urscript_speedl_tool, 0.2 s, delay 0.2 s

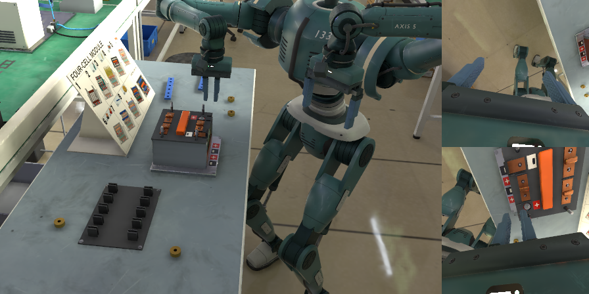R -4 622 1168, 0 100 -1, -100 0 10, 19. L 262 494 874, 0 100 0, -64 0 76, 110. Base. Camera 824, 2 57 82, 100 -4 0

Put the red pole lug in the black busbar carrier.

speedl(in_tool([0.000, 0.000, 0.000, 0.00, 0.00, 0.00]), a=5) # right
rq_move(211) # right
speedl(in_tool([0.000, 0.000, 0.000, 0.00, 0.00, 0.00]), a=5) # left
rq_move(0) # left
set_base([-0.159, -0.154, 0.00])
